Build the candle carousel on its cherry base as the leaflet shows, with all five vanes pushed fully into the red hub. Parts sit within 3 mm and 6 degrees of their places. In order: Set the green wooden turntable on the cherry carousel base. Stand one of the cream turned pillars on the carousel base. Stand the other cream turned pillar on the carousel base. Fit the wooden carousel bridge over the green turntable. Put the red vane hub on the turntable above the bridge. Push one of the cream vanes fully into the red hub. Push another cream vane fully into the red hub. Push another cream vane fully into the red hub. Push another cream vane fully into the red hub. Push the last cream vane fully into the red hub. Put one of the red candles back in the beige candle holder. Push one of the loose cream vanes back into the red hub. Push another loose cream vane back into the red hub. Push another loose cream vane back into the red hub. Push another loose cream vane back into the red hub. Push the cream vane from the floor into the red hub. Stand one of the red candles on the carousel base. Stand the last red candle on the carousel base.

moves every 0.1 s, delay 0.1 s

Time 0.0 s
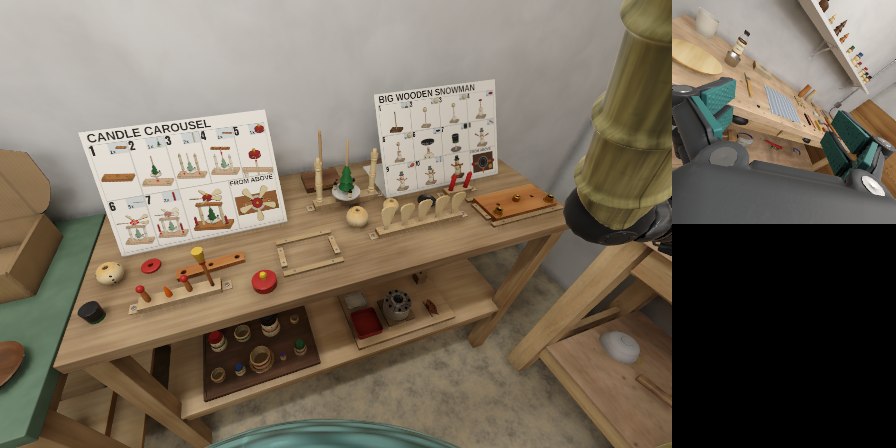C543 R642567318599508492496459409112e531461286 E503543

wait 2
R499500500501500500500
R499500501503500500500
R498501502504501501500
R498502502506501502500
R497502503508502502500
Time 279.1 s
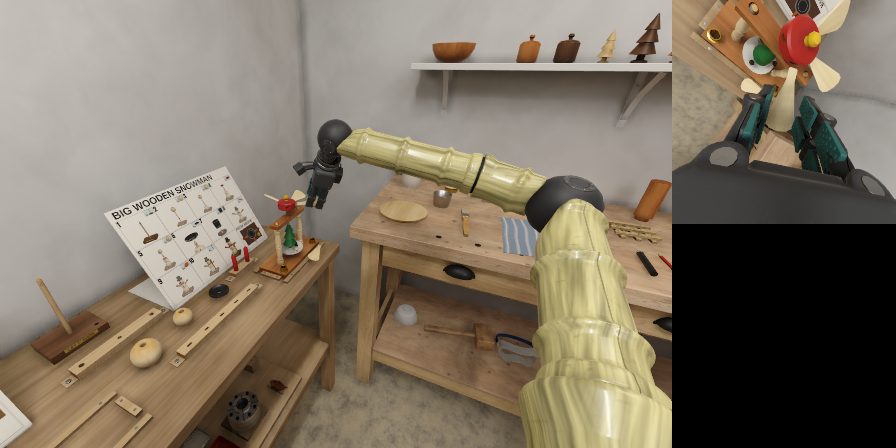C529 R482590457473585544504455589036e603559374 E469528

R494500500
R494500500
R494500500
R494500500
R494500500
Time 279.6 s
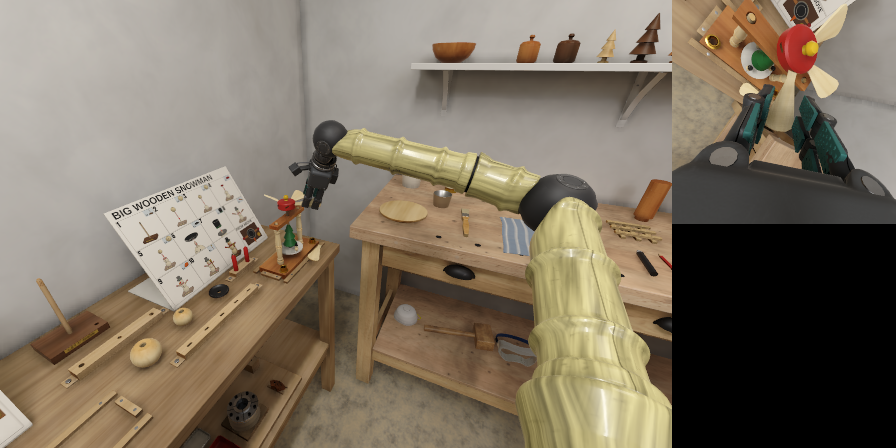C529 R479590457473585544504455589036e601559375 E469528

R494500499
R494500499
R494500500
R494500500
hold
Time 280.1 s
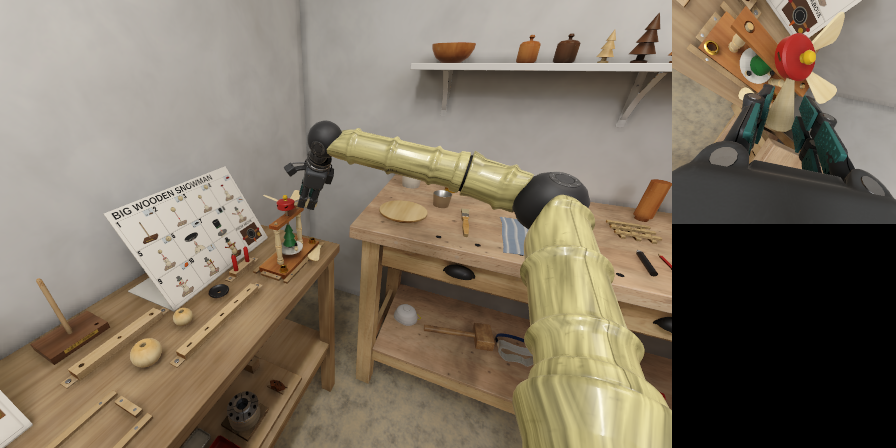C529 R476591457473585544504455589036e598558376 E469528

R501499499
R503499499
hold
hold
hold
R500500501501498501500
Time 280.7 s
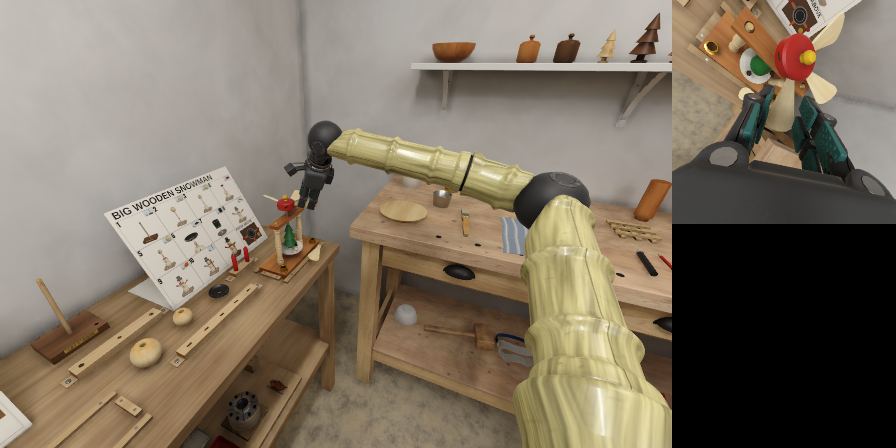C529 R476591457473585544504455589036e598558376 E469528

R500500502501496501500
R501500503501493501500
R501500505501490501500
R501500507501487502500
R501500508502485502500e505511500
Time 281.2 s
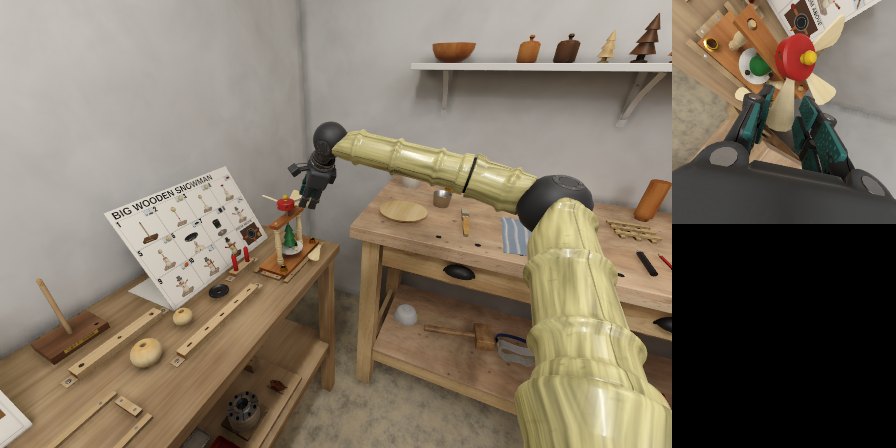C529 R477591459467584542495454588036e600560376 E469528

R500500509502485502500
R500501509501485502500
R500501508501485502500
R500501508502485502500
R499500509501485501500
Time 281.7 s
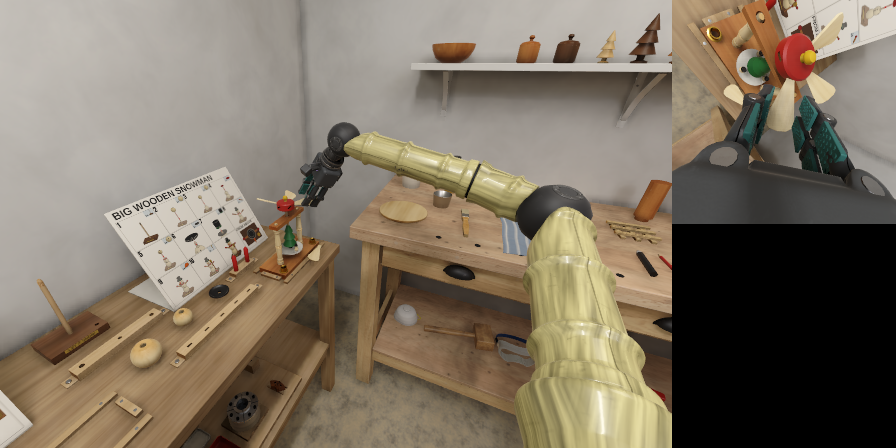C529 R477592464453582533472451583036e601565376 E469528

R497500509500484501500
R495500509500484501500
R495500508501485500500
R495500508501485500500
R495499508500484500500
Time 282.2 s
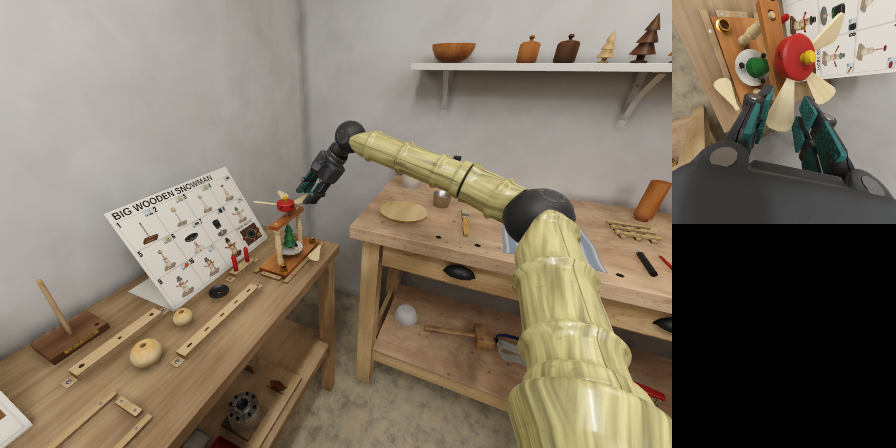C529 R476592469444581518450449570036e596567379 E469528

R494499508500484500500
R493500508500485500500
R493499507500485500500
R492499506501485499500
R492500506501485499500
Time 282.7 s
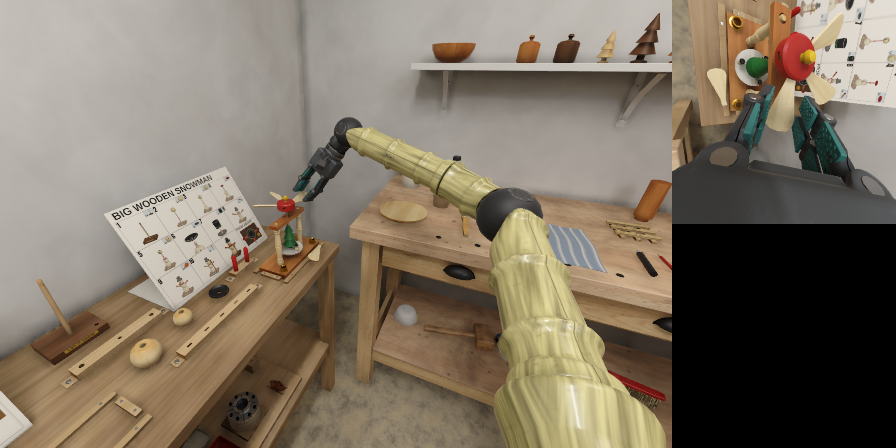C529 R473592474441580500431449552036e584569383 E469528

R492499506500485500500
R492499505500486500500
R492499504500488499500
R494499502500490499500
R495499501500493500518
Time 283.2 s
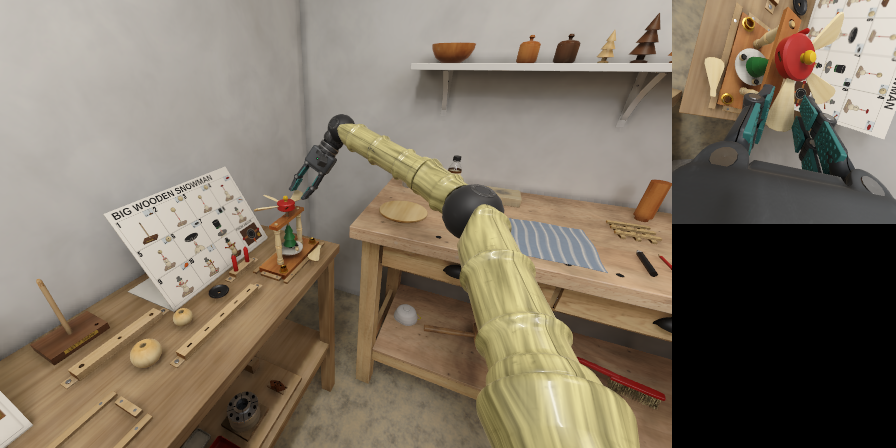C529 R469592477443581484420449531036e567568387 E469528

R498500501500497500500
hold
R500499499
hold
hold
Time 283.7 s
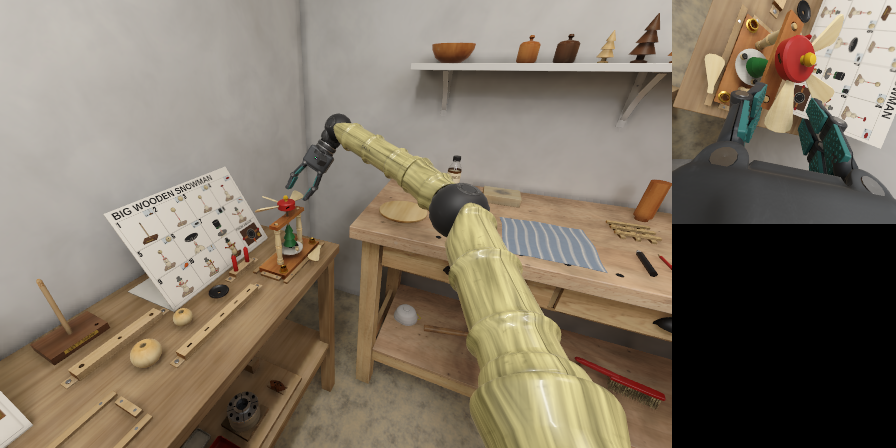C529 R468592478444581480418449525054e562568388 E469528

hold
R503494501
R507488502
R512486502500502499500
R515488501499506498540
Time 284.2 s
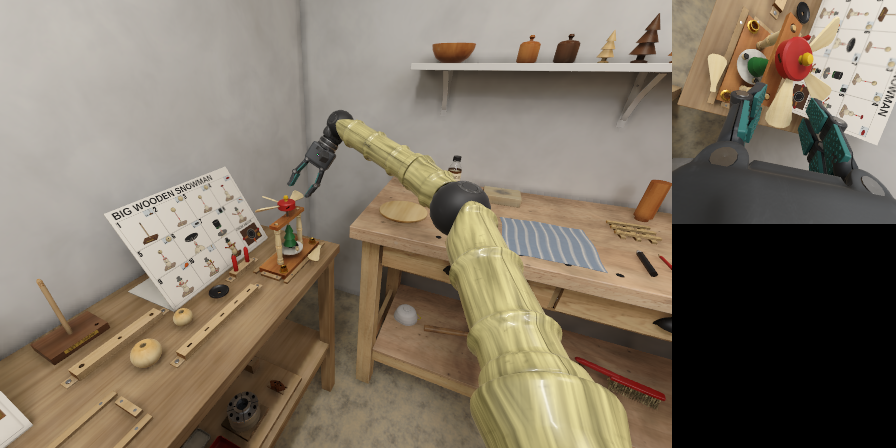C529 R470589478444581480418449526054e562567388 E469528

R517498497497511497540
R516508493496514495540
R517513492496515495523
R516513492496516495500
R517513492496517495500
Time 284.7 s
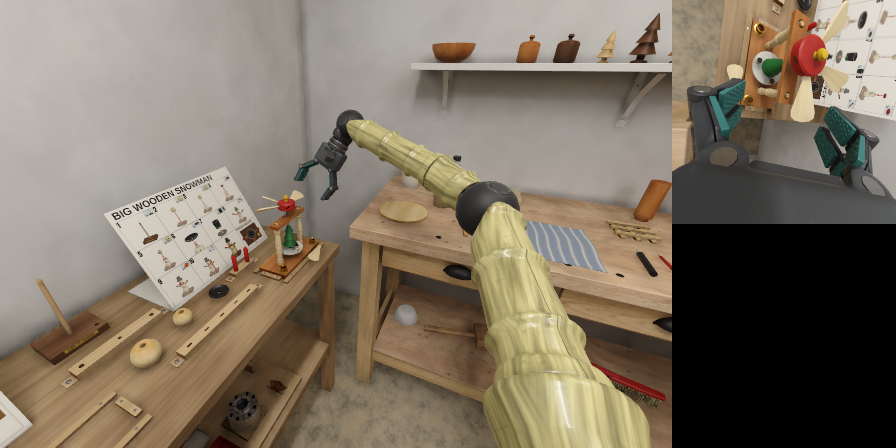C529 R479591476447584489423458548098e575566385 E469528

R516512492496516495500
R516513491496516495500
R514515491496516494500
R513515492496516494500
R511516492496516495500e515504495
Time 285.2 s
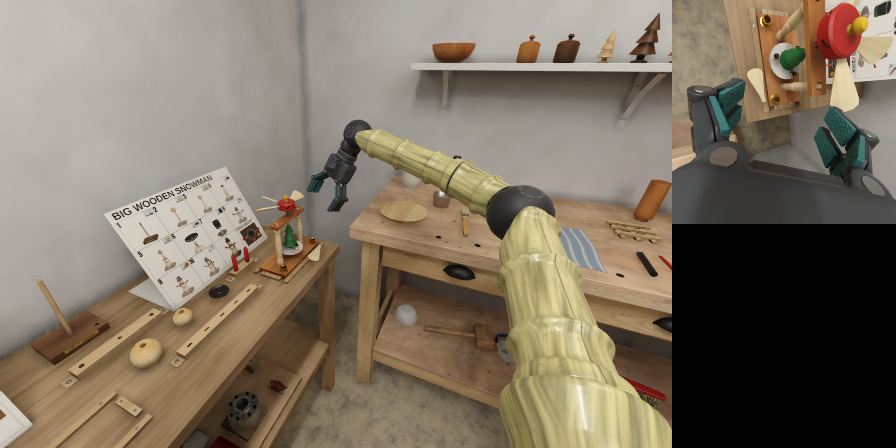C529 R488599472454589498438470573098e589567381 E469528

R509517492496516495500
R507518492495516495500
R506518492495516495500
R505519491496515494500
R504520492496515494500
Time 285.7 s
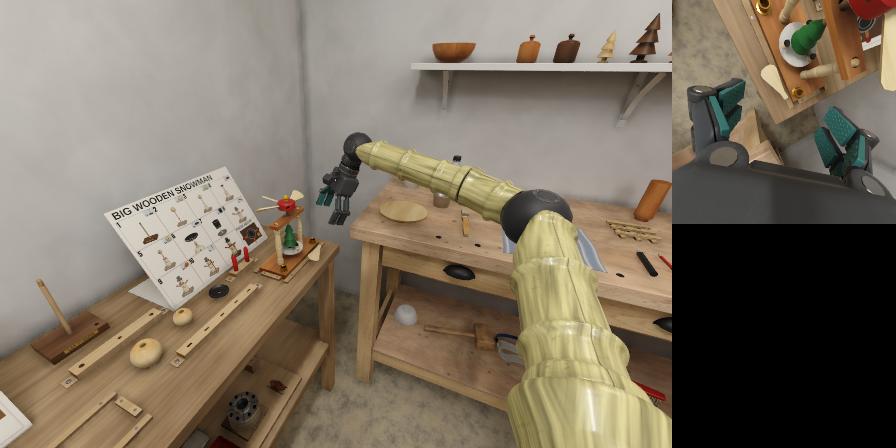C529 R493610468463593503462482591098e596568379 E469528

R503520492496516495500
R504521492496516495500
R505520492496516494500
R504520492496516494500
R503520492496516495500
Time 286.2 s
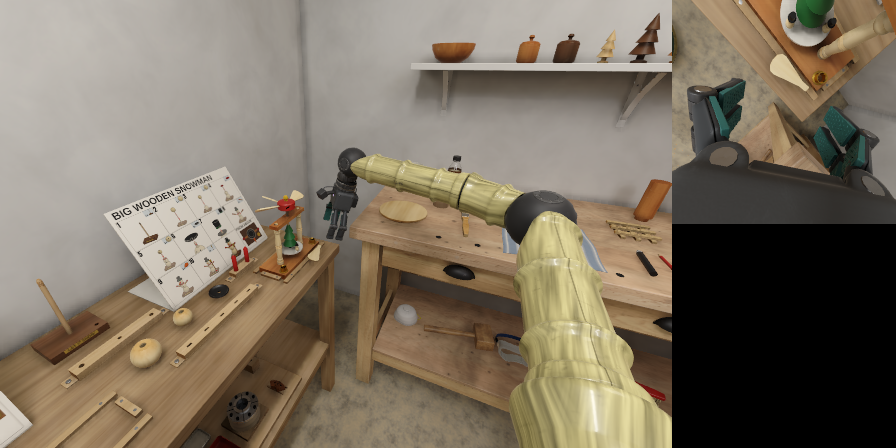C529 R495621464475597505490492599098e598568378 E469528

R504520491496516495500
R504520492496516495500
R501519494496514495500
R497517496497511496500
R492514500498507497500
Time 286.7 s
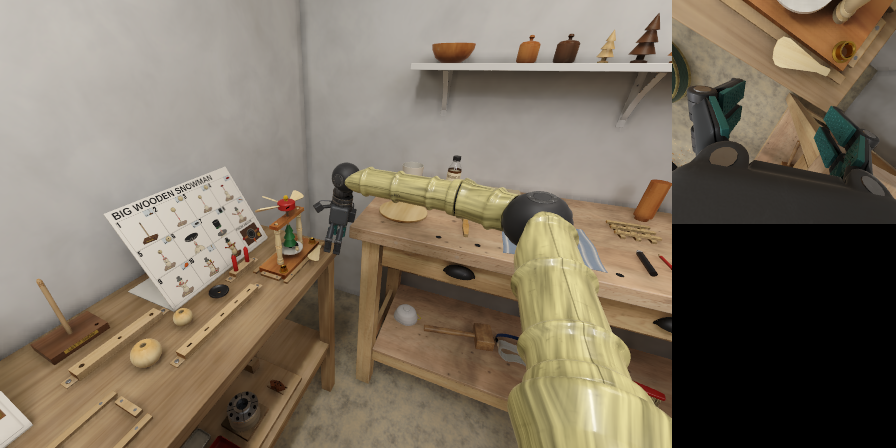C529 R497633460485599503519499598098e597569379 E469528

R488511503e485505507
R486509505500501499500e486506506
R488508505500501500500
R491505504
R495502502
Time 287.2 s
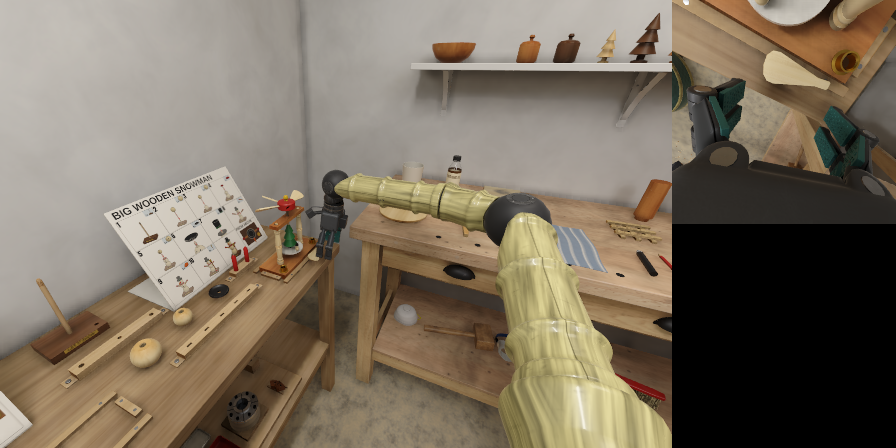C529 R491639462488599502524501597098e590571382 E469528

R497500500
hold
hold
R498500500
R497501501
R495503502
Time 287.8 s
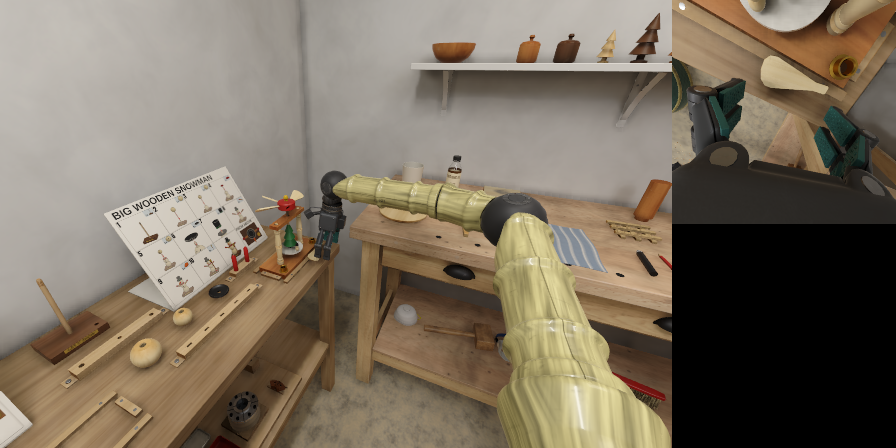C529 R489639463487599503524501597098e588571382 E469528

R493505503
R492505503
R493504503
R495503502
R496502501501501500500
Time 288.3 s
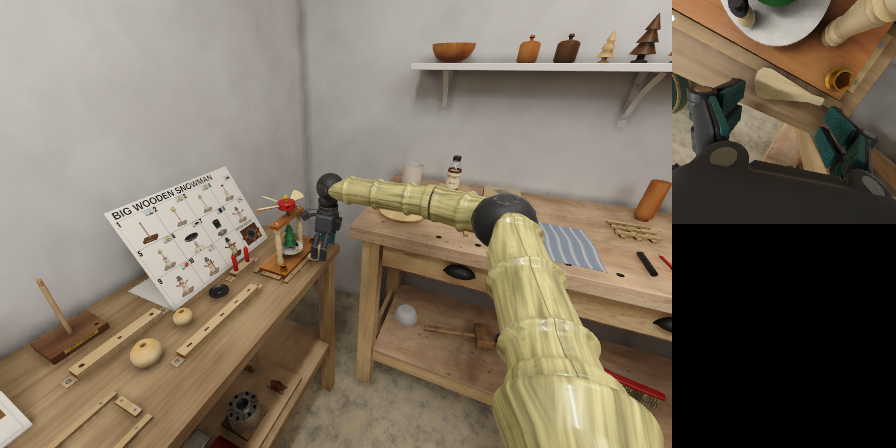C529 R486642465487599502524501597098e584572384 E469528

hold
hold
hold
R500500500
R500503499
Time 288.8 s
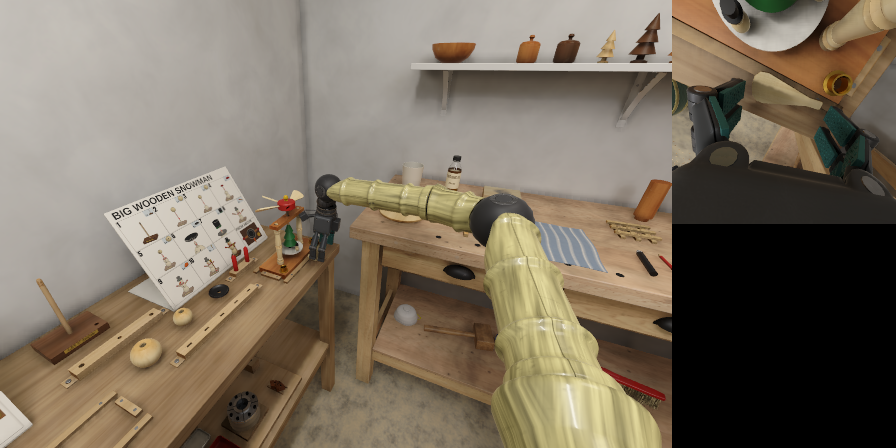C529 R485642465487599503525500597098e583572384 E469528

R500505499
R500504499
R500502500
hold
hold
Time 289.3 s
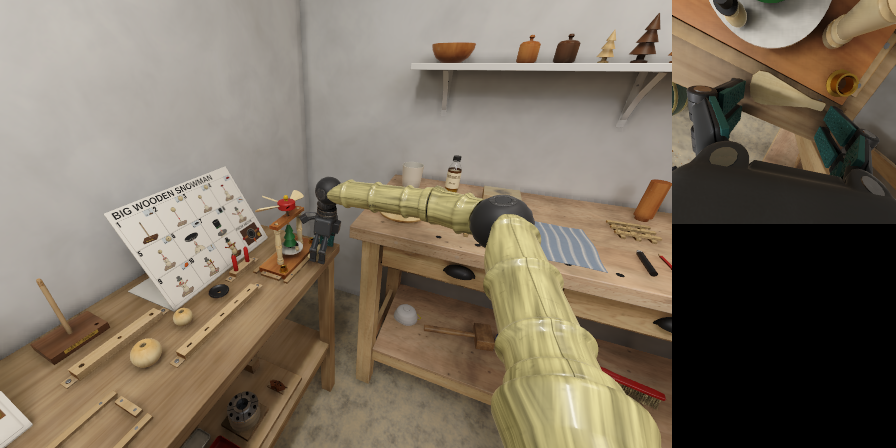C529 R486644465487599503525500597098e583573384 E469528

R499499499500499500460
R499499499500499500460
R499499499500500500460
R500500499500501500460
R499505499500500499490
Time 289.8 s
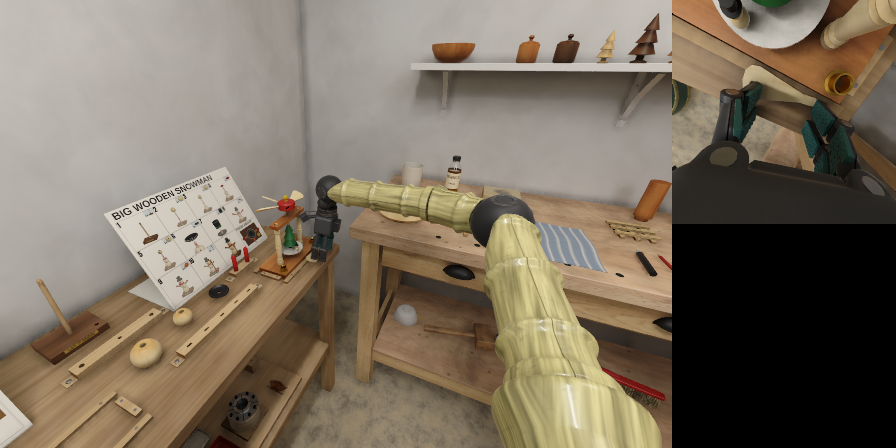C529 R485643465487599503525500597058e583573384 E469528

R499506500500500499490
R499506499500500499490
R499506499500500499490
hold
R498506499501500498490
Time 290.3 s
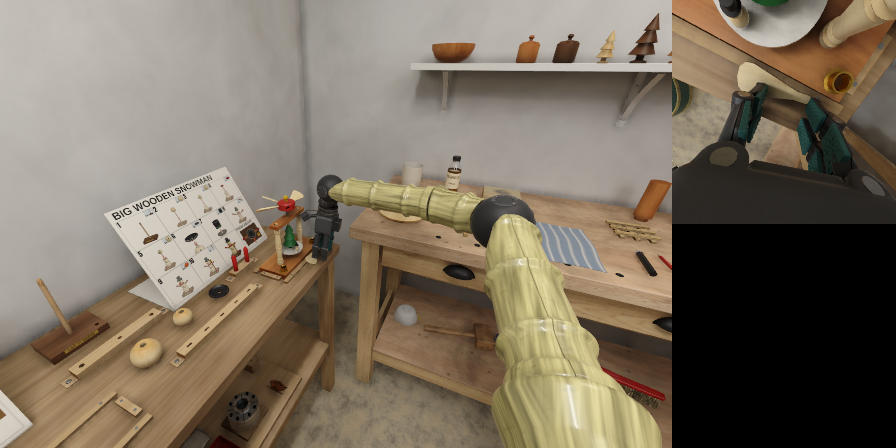C529 R486643465486599502525502597050e584573384 E469528

R498506499501500498490
R498507498501500498490
R498507498501500498490
R497508498500500498490
R497508498500500498490
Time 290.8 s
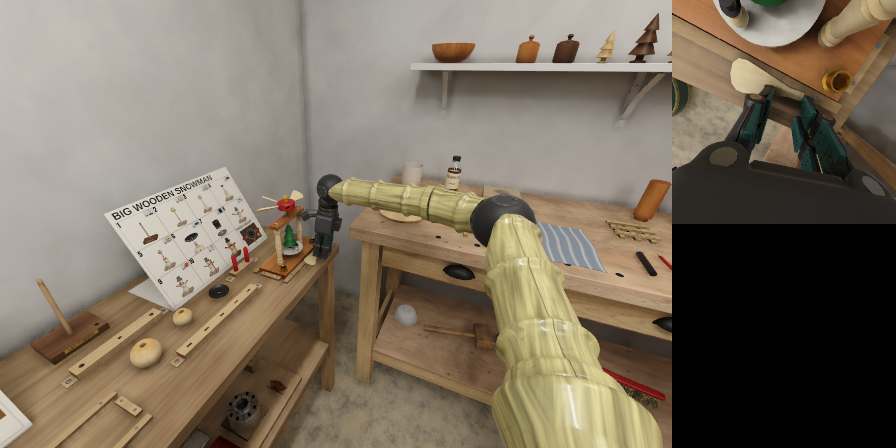C529 R486642466486599503525500597033e584573384 E469528

R497508497500499498490
R498509497500499498490
R498509498500499499490
R498509498499499499483
hold
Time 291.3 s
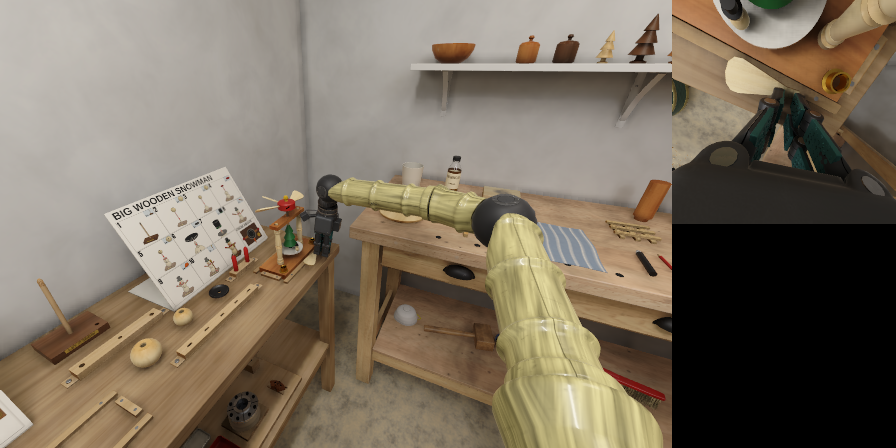C529 R486642466486599505525499597010e584572384 E469528

hold
R499501501500500500500
hold
hold
hold
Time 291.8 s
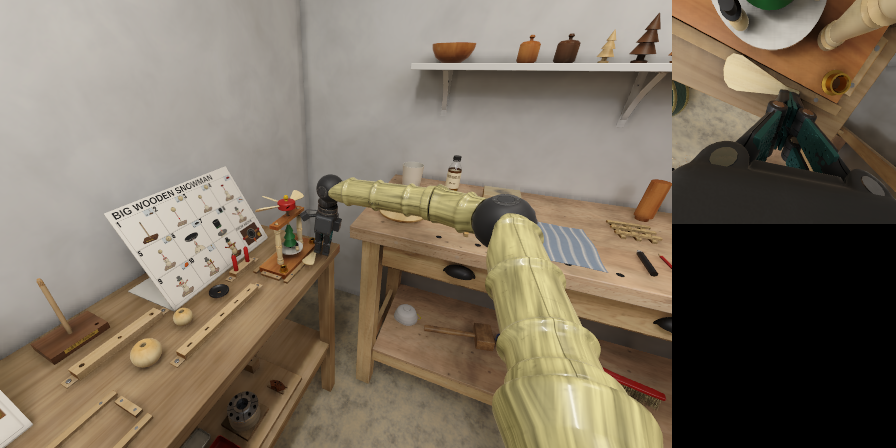C529 R485642465486599504525500597000e584572384 E469528

hold
R500499499
R501496498
R502493495
R503491491
R503494487500501500500
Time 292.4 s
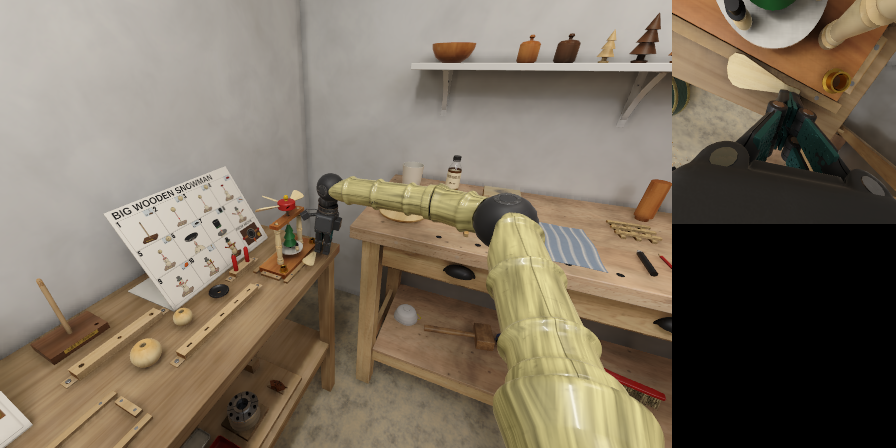C529 R486641464486599504525500597000e585572383 E469528

R502498486501503499540
R498502486501503499540
R495503486501504499540
R496503490501503499540
R498502493501502500540
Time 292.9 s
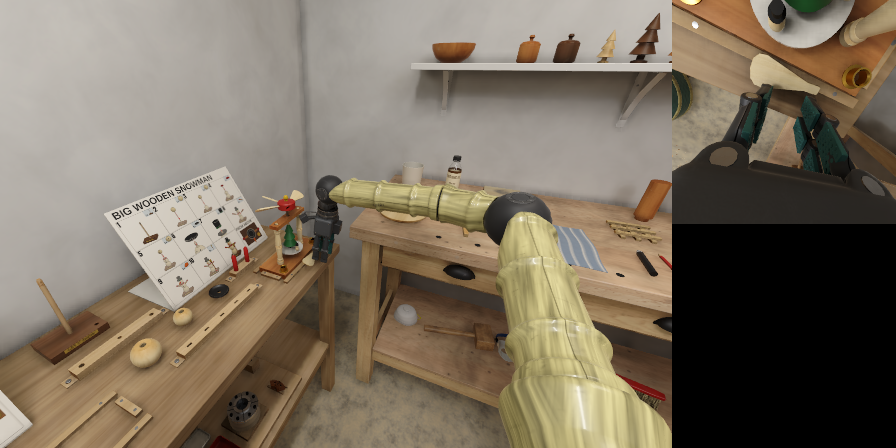C529 R486640457488599506530498596045e590570382 E469528

R499502496500501500540
hold
hold
R500499500
hold
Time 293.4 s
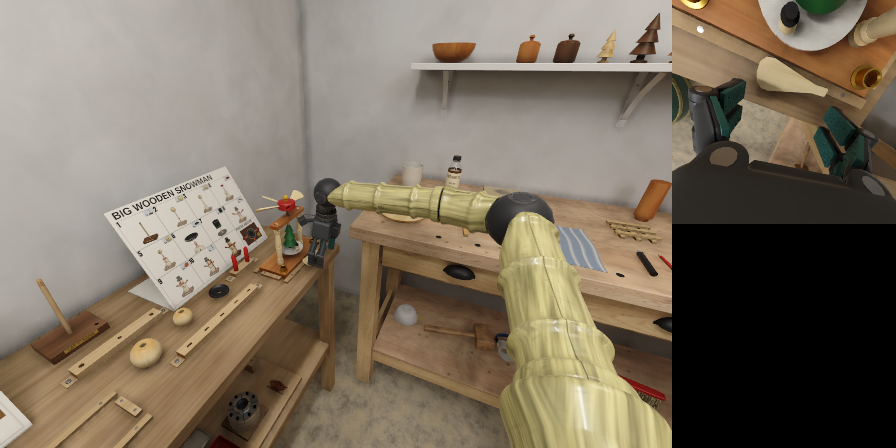C529 R486641456488599507531497595097e590570381 E469528

hold
R498501500
R495503501
R493505502500501500500
R492505502
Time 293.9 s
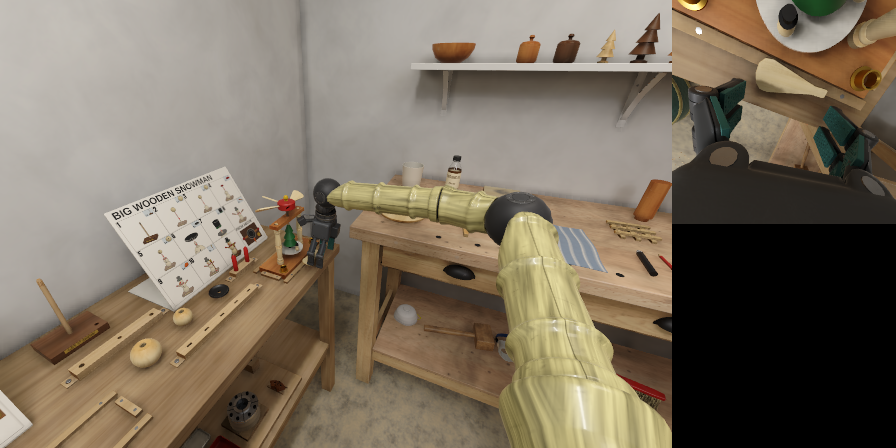C529 R485642456488599507531497595097e589570382 E469528

R493504502
R495502502
R497501501
hold
hold
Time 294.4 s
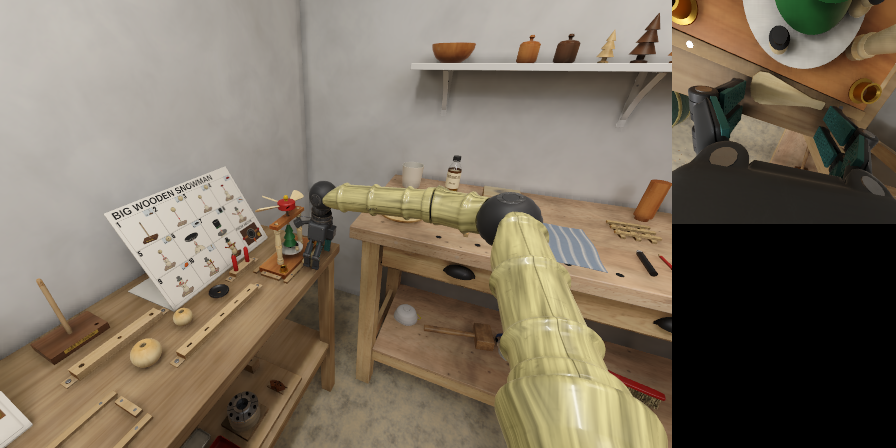C529 R482644457488599507532497595097e586571383 E469528

R500499499
hold
R500502499
R500504499
R500504500
R500502500
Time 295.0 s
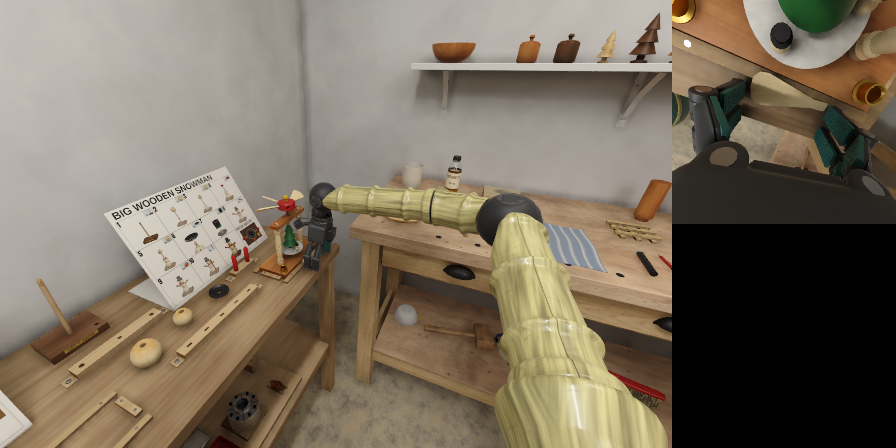C529 R482645457488599507532497595097e586571383 E469528

hold
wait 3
R499499499501500500460
R499499499501500500460
R500500500500500500460
R500503501500500500490
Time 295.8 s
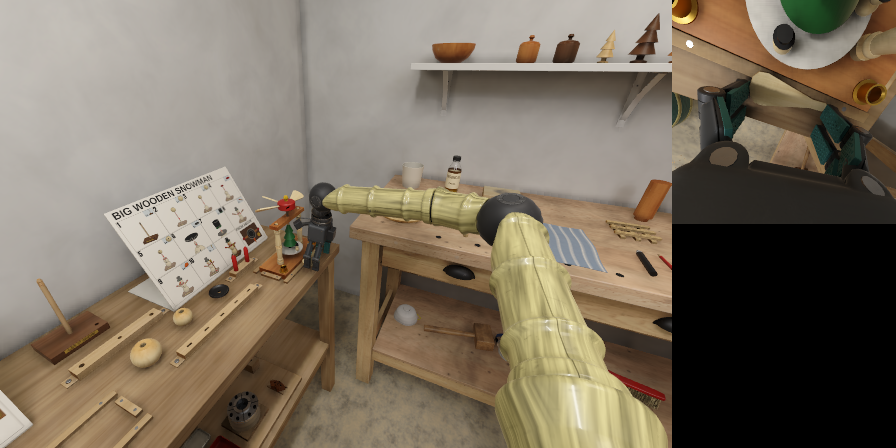C529 R482645457488599507532497595088e586571383 E469528

R500502501501500500490
R501500500500500500490
R503497499
R507493497
R511490494
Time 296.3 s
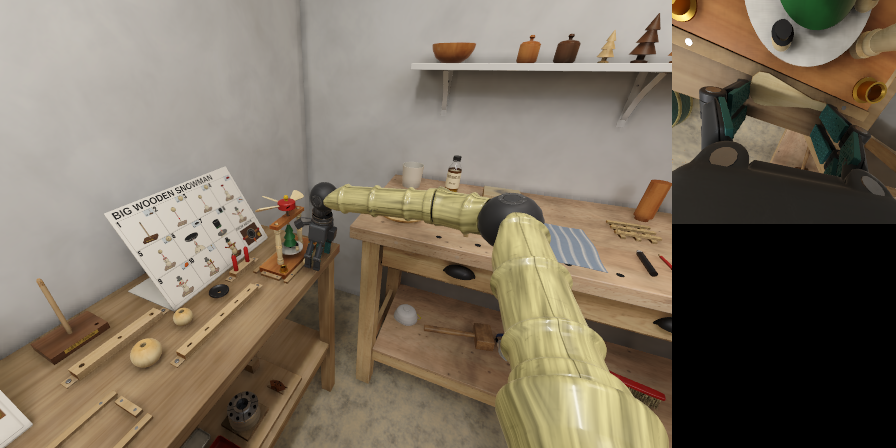C529 R483645457488599507532497595088e587571382 E469528

R513490492
R513492493
R510495495
R506496497
hold
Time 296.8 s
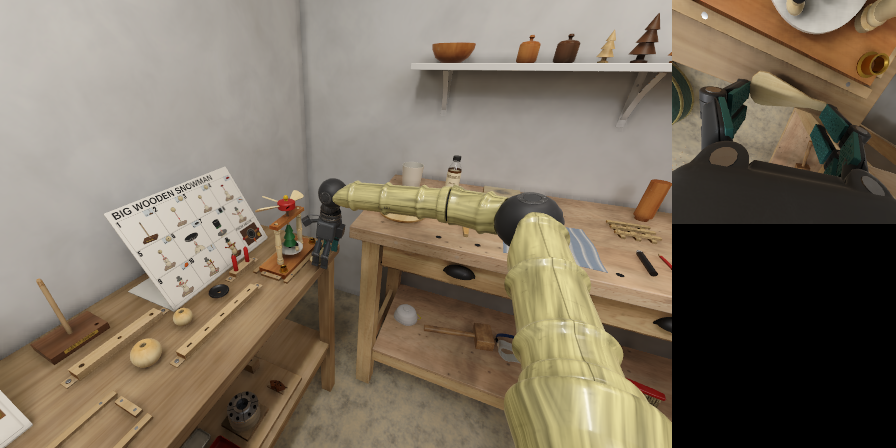C529 R489641454488599507532497595088e594570380 E469528

R500499499
hold
hold
R496498494500499499500
R491497486500498498500
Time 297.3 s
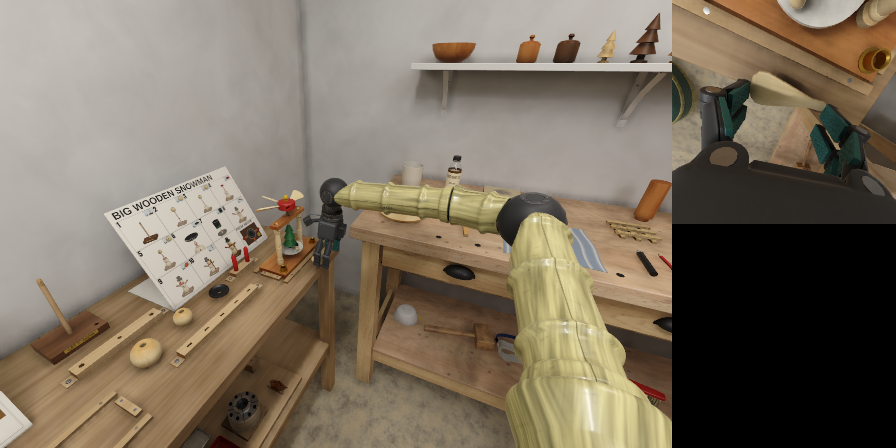C529 R490640454488599507532497595088e595570379 E469528

R484495474499497496500e494496502
R479494465498495494500e491496503
R475493459498494494500
R473493457498494494500
R472494456497494493500
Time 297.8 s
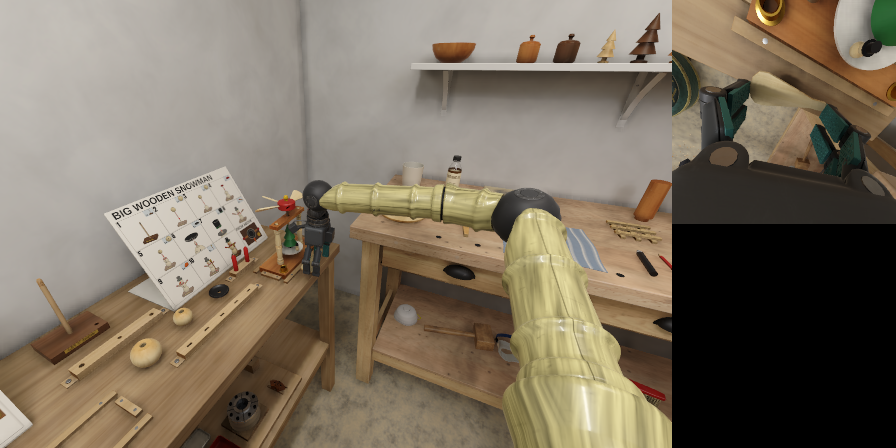C529 R481638439495600505525496597088e591567381 E469528

R472495457497495493500
R470498458497495493500
R469501459497494493500e469494508
R467503461498494493500e464498509
R467506463498494494500
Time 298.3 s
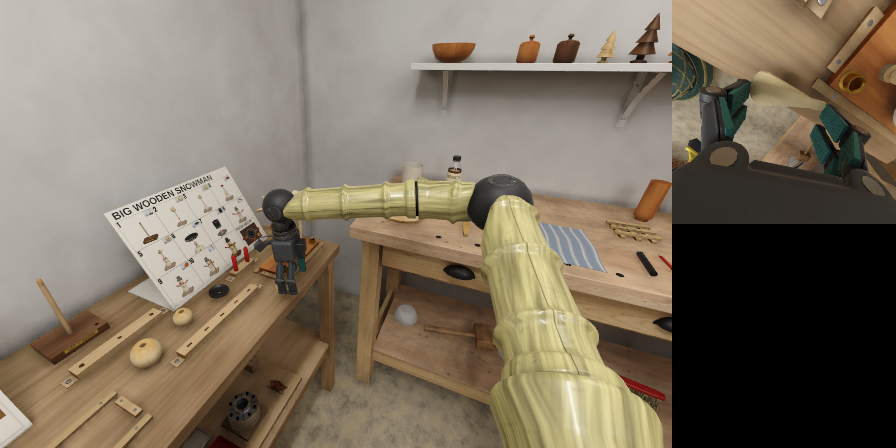C529 R466636415508600501514498599088e577562384 E469528

R472508470498495495500
R478510477498497496500
R487511487499498498500
R495512495
R499509498
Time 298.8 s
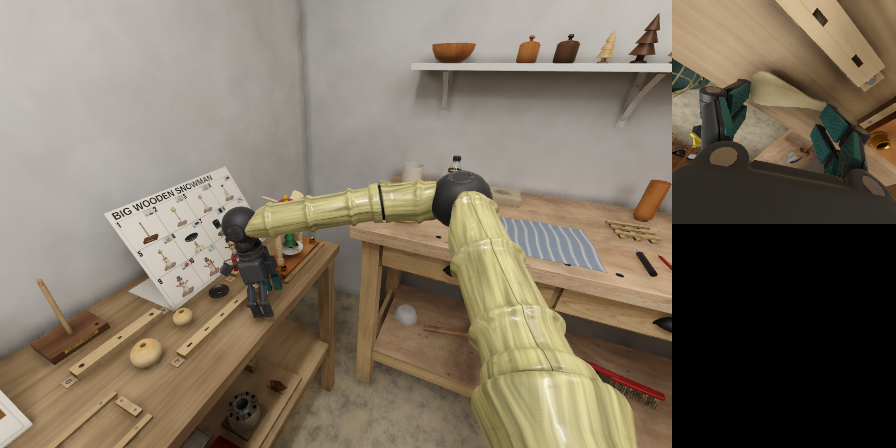C529 R453641401517599500506499600088e562561388 E469528

R500505499
hold
hold
R500500500
hold
hold
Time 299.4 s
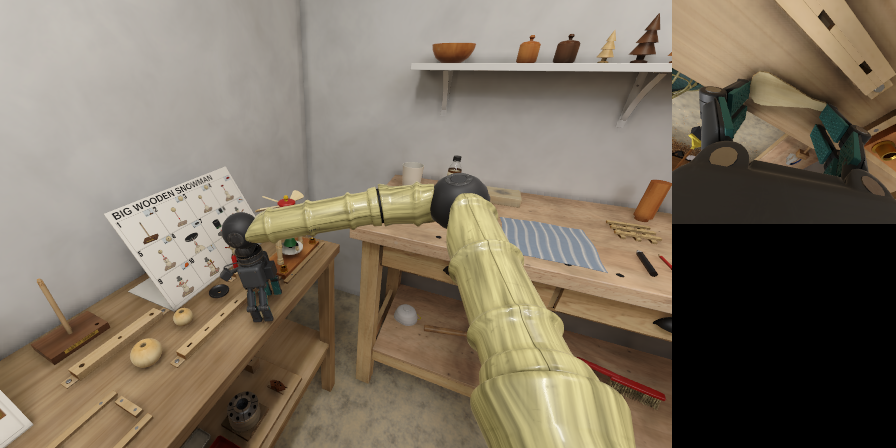C529 R452644400516599500505499600088e561563388 E469528

hold
R499501499
R499503499
hold
R500501500
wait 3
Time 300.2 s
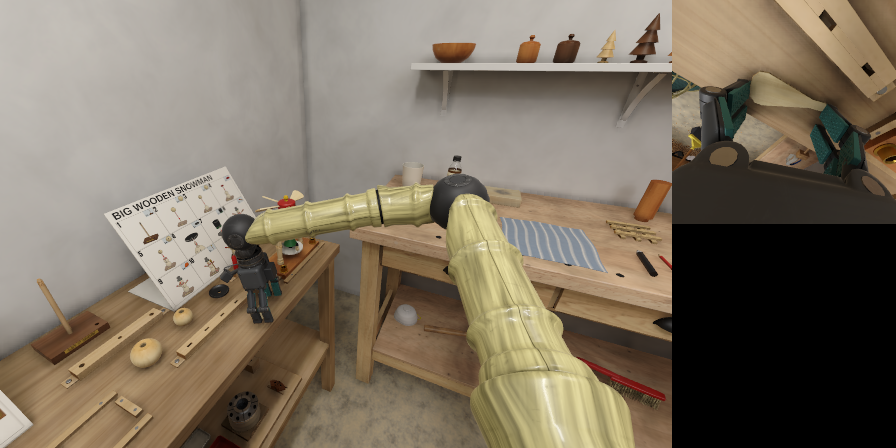C529 R452645400516599500505499600088e561563388 E469528

R500500500499500499512
hold
R499500499500500500500
hold
R500497500
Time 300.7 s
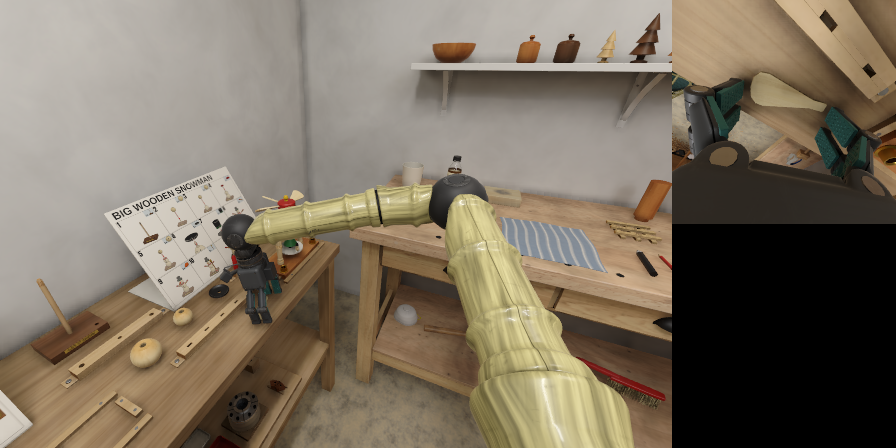C529 R452645400517599499505500600100e560563388 E469528

R500493500
R500488500501502501500
R499485500501505501500
R499486500502509502460
R499489500504513504460
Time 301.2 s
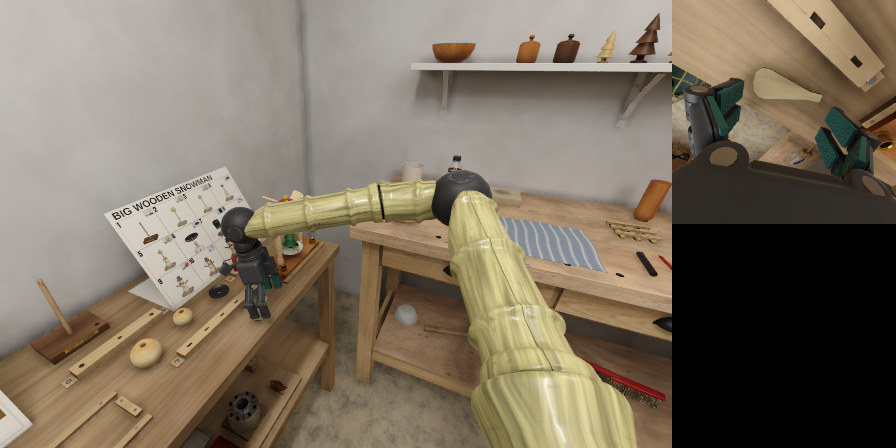C529 R452640401515599499511499599100e561561387 E469528

R499491499505515505460e510498498
R500492499506516505465e510499498
R499492500506516504500e509497498
R499492499505516504500
R499492499505516505500
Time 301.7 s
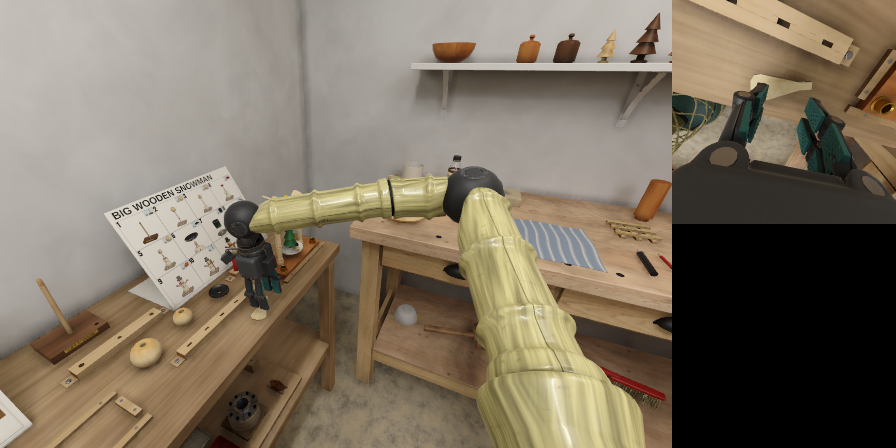C529 R452635400508600506540491591051e566559386 E469528

R500492500505516505500
R500492500505516505500
R499492499505516505500
R499492499506516504500
R499492500506516504500
